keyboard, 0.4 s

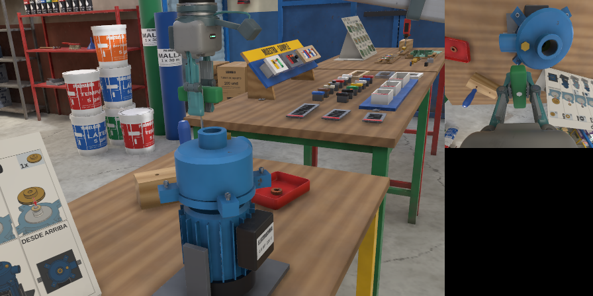R -43 147 683, -2 100 -2, -47 -3 -88, 20. Base. Camera 451, -2 31 95, 100 5 0

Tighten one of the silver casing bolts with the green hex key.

> a1 w1 e51 x8
